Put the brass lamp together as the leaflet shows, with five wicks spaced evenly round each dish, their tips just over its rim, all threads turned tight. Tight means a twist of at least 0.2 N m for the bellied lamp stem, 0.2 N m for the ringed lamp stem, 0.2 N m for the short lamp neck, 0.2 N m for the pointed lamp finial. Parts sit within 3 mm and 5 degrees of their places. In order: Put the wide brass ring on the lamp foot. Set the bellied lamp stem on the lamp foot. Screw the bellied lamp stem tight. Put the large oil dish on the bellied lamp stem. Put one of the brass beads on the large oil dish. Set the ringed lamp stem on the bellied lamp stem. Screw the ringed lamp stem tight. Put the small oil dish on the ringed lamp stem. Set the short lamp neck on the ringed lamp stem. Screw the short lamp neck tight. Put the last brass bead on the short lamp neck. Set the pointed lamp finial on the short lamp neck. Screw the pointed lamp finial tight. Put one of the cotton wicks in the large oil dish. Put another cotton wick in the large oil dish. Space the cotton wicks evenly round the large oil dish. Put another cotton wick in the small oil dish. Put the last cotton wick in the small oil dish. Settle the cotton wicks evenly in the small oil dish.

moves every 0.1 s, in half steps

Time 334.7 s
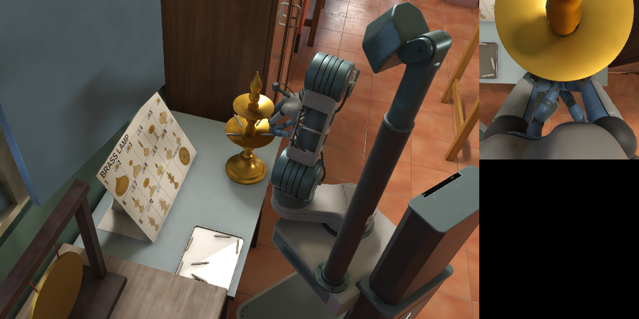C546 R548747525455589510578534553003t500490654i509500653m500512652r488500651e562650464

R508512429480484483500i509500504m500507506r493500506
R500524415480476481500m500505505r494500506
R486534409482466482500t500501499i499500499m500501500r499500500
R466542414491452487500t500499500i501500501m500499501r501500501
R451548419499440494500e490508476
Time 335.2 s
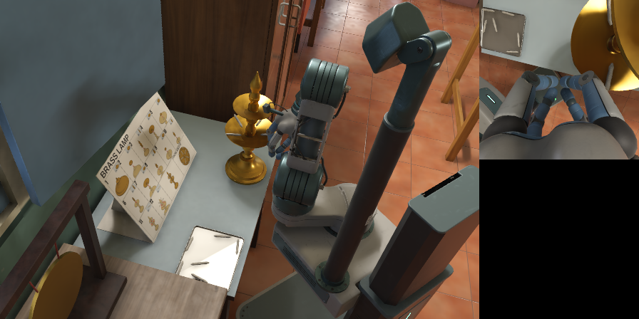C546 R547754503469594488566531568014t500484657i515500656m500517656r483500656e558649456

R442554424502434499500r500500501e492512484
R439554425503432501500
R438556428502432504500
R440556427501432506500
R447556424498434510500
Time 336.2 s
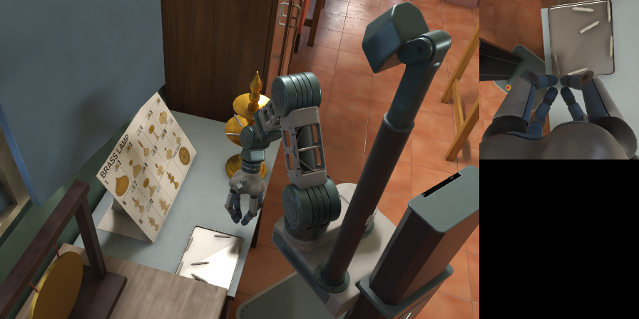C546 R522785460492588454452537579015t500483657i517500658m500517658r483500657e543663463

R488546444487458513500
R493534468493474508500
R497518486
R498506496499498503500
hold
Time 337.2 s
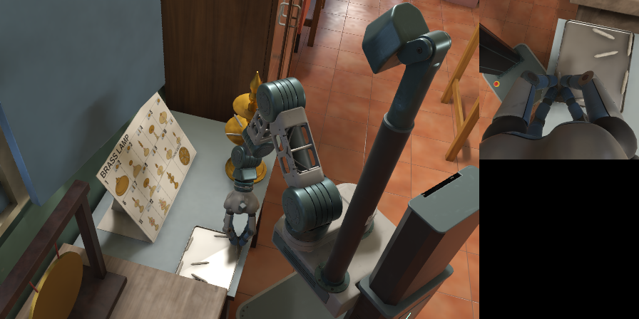C546 R520794450496585447434537565015t500483657i517500658m500517658r483500657e537671468

R495512489500504500500
R491508495
R488506499
R487504502
R488500504
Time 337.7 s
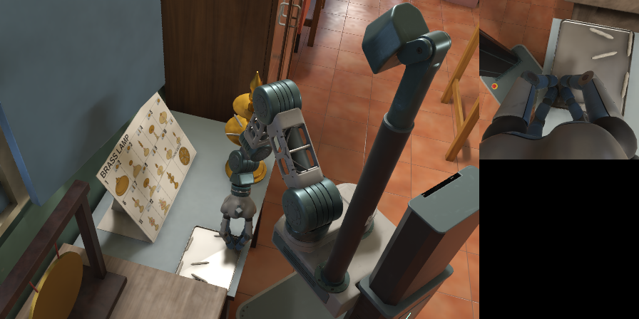C546 R517796448495585447435538566015t500483657i517500658m500517658r483500657e535673468

R495490503
R502482504
R506480513
R506484521
R503492516
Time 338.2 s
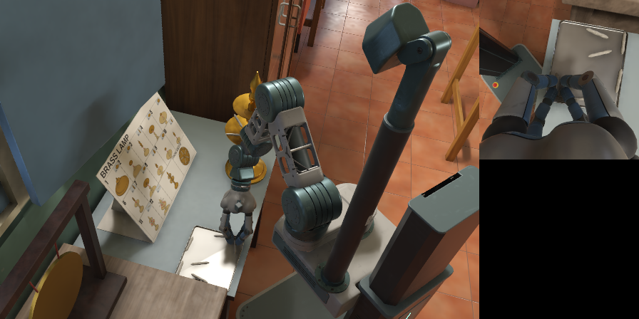C546 R518793451495585447435537566015t500483657i517500658m500517658r483500657e537670467

hold
hold
hold
hold
R502514499500492500500
R504528498500486500500
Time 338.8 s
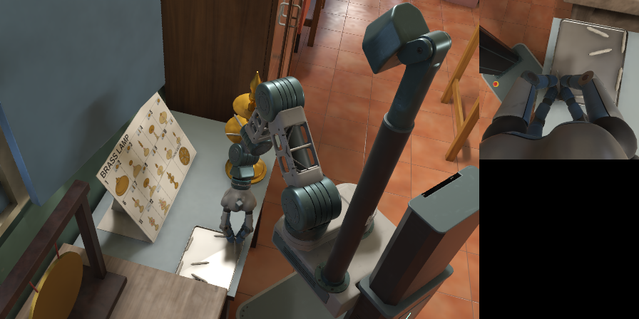C546 R518793451496585447433537565015t500483657i517500658m500517658r483500657e536671468

R502528499500490500500
R500520500500496500500
hold
hold
Rm500503501r498500501
hold
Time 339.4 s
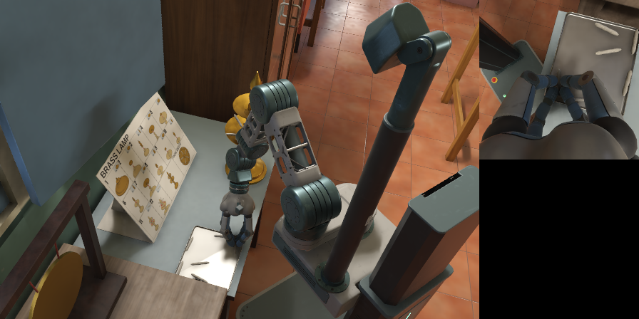C546 R518798451499585447430537561013t500483657i517500658m500515657r485500656e534674470

Rm500493498r506500499
Rm500489494r511500494
Rm500490495
Rm500495497r505500497
Rm499495497r505501497
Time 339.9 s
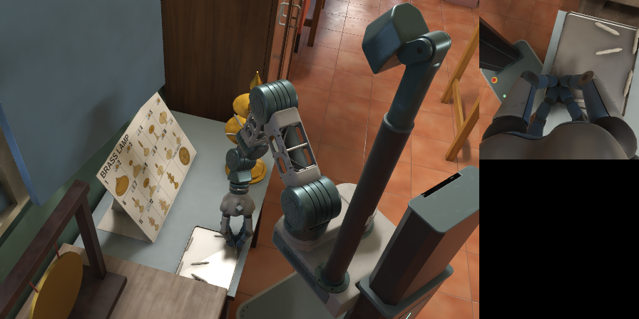C546 R518798451499585447430537561008t500483657i517500658m500510655r489500655e534675470

R500500500m499495497r505501498
Rm499495497r505501498
Rm499495497r504501498
Rm499495497r504501498
hold
hold
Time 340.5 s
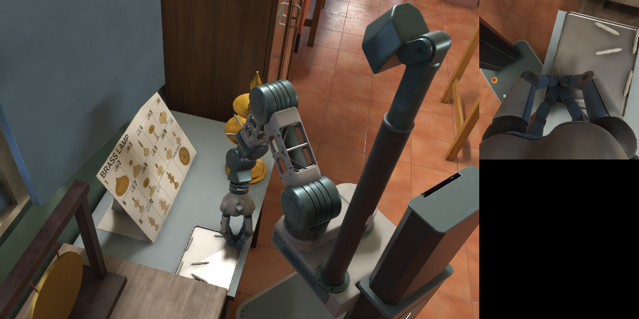C546 R518798451499585447430537561009t500483657i517500658m500510655r489500655e534675470

R501482502503506496500e509484482
R501464506506518490500e518470464
R504454513514540478500
R505454524522562467500
R505452529525574465500
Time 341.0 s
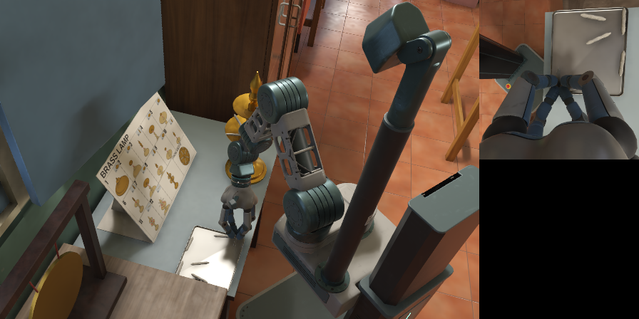C546 R519789455498590456457539581009t500483657i517500658m500510655r489500655e538665461

R505450529524578468500
R505446533524580472500
R507442537525580474500
R510436542525582479500
R510430547525584483500
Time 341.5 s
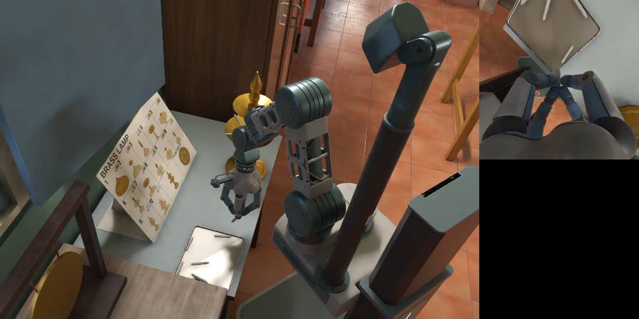C546 R520774465498598481533519592009t500483657i517500658m500510655r489500655e547652442

R512424552525584488500
R512420556527584491500
R514424560527584496500
R513432563527584500500
R512444565527584505500
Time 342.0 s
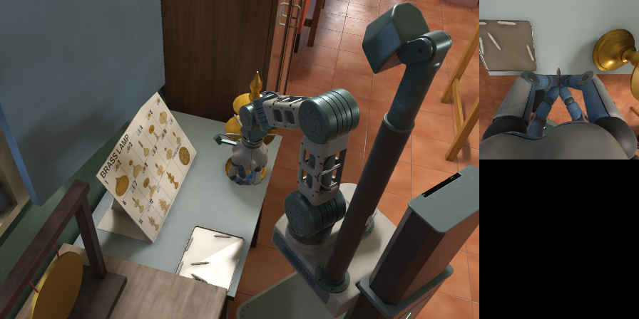C546 R524754481498600507591499542009t500483657i517500658m500510655r489500655e556647426

R513456567527584509500
R514472569527582514500
R514484569529580517500
R513494572529580522500
R513502572528576526500
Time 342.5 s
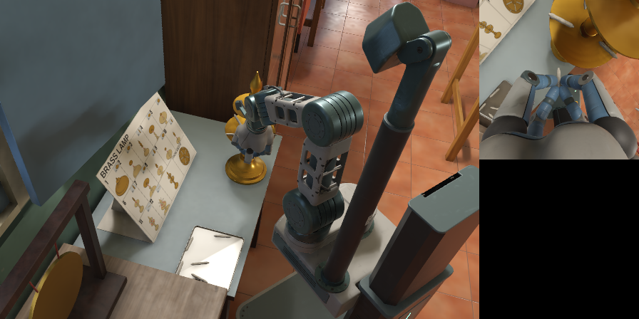C546 R527747500499595532594511468009t500483657i517500658m500510655r489500655e557647425

R512506565527566527500
R511508555522554522500
R505514538514532515500
R501520524508514507500
R501516511
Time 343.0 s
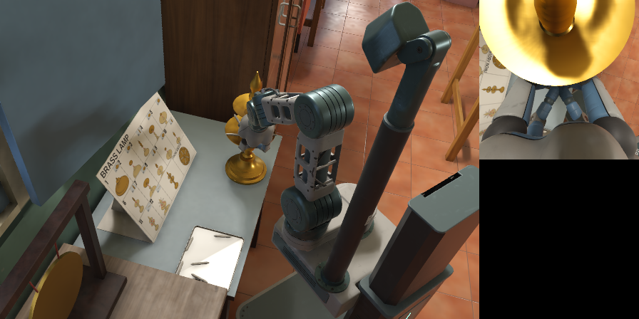C546 R529750513500588547570534437009t500483657i517500658m500510655r489500655e553648431

hold
R500500500
hold
hold
hold
Rm500505500r495500500
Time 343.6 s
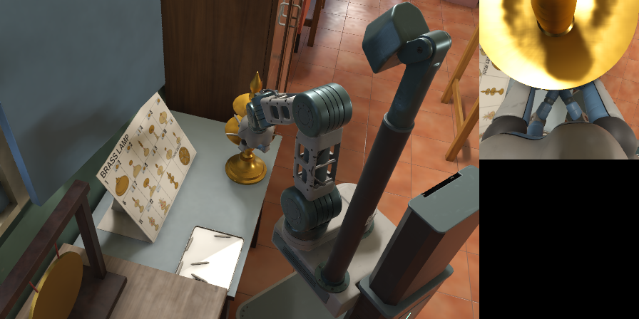C546 R529750514500588548570534438009t500483657i517500658m500510655r489500655e553648432

hold
Rm500505500r495500500
Rm500505500r495500500
Rm500505501r495500501
Rm500503502r497500502
Rm500501502r499500502
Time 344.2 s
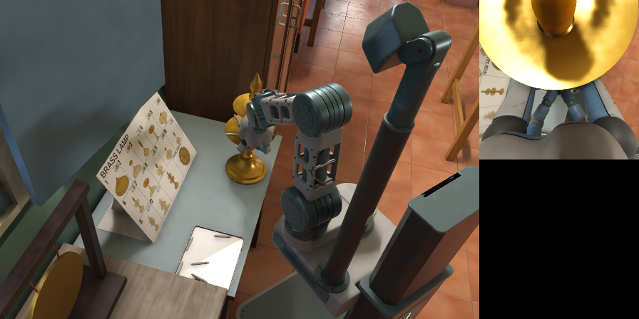C546 R529750514500588548570534438015t500483657i517500658m500517655r483500655e553648432

Rm500499501r501500501
Rm500499502r500500502
Rm500501502r499500502
Rm500503502r496500502
Rm500506502r494500502
R500500500i499500500m500501501r498500501
R501490493i501500500m500501501
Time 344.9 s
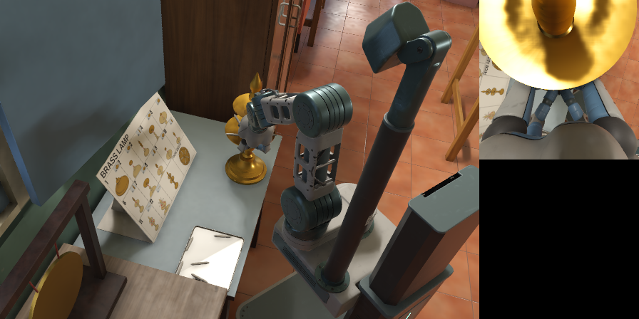C546 R529750514500588548570534438015t500483657i517500658m500516657r483500656e553648432

R498478487499498498500m500501501
R494476483499492494500i501500500r500500501
R486482480498480487500
R470492470495456471500
R454500460491434455500
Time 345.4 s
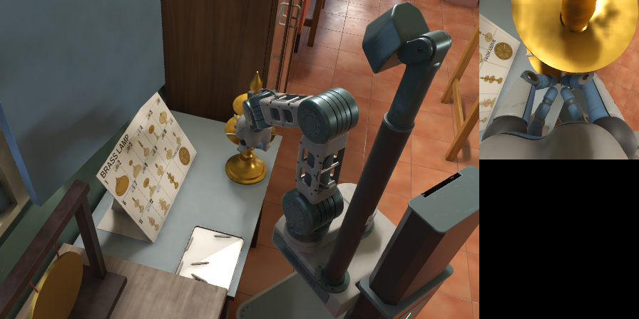C546 R526745508502589546583524450015t500483657i517500658m500517657r483500658e555647427

R441504453488420448500e474510502
R439506452485416447500
R441506449483414448500
R441506453481412449500
R447506457481412452500
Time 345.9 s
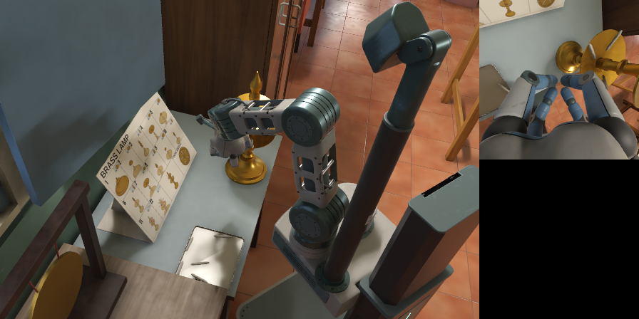C546 R511747495512591540594476525016t500483657i517500658m500517657r483500658e546650428

R455504462479412452500
R463504469477412453500
R469504477477410453500
R479502484476410456500
R485500487474410457500
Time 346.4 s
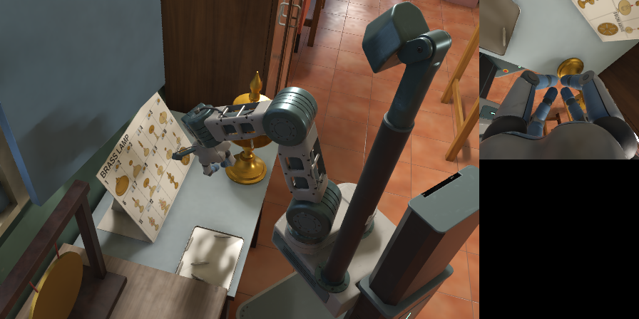C546 R502748487521591535528460587016t500483657i517500658m500517657r483500658e536652431

R489502492472410458500
R491502495470412457500
R493502499468412458500
R496500504466412459500e476508519
R499500516464412460500
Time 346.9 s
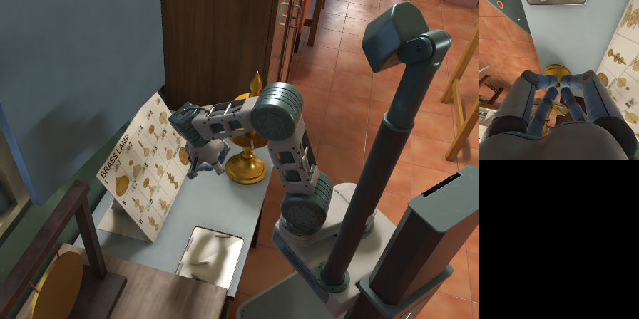C546 R499748486530590531442492581016t500483657i517500658m500517657r483500658e530653435

R503498528463412460500
R507498546458414460500
R512496561456416461500
R516494573453416463500
R520494581449416465500
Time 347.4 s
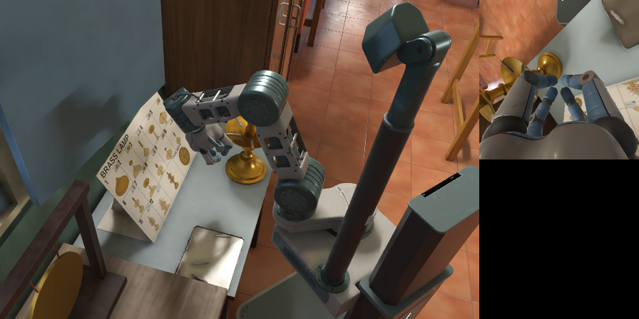C546 R502747499540588524408539509016t500483657i517500658m500517657r483500658e524655450

R520494586447416466500
R521494588446418468500
R520494586447420470500
R519496580449426474500
R517502556462446481500
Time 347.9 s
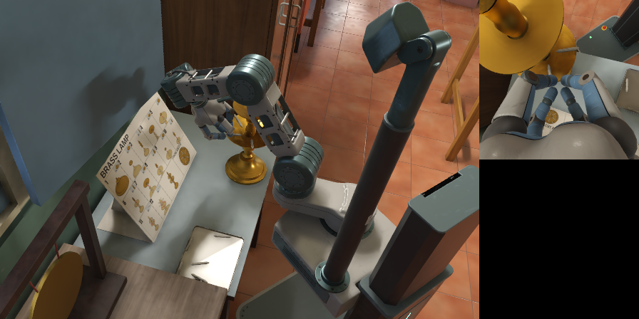C546 R508745521551585515446545429016t500483657i517500658m500517657r483500658e518661474

R512508534477468489500
R507504514488486495500
hold
hold
hold
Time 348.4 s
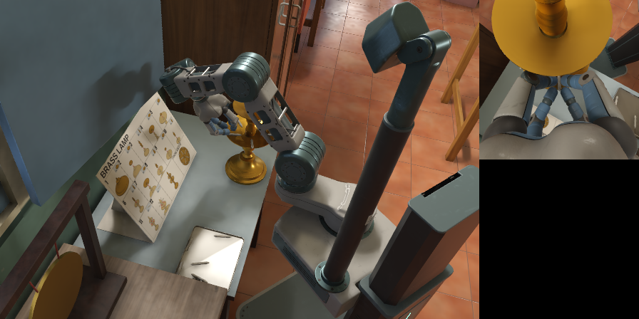C546 R509746526553584512459538417016t500483657i517500658m500517657r483500658e516664479

hold
hold
R505510502
R510518502
R512518501
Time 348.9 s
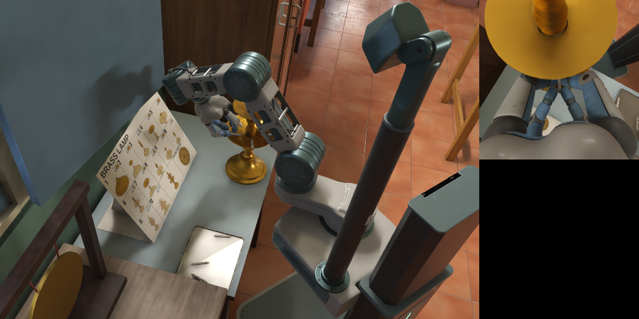C546 R511748526554584513459539417016t500483657i517500658m500517657r483500658e517663479

R510514502e501498493
R505512502e499500494
R504510500
hold
hold
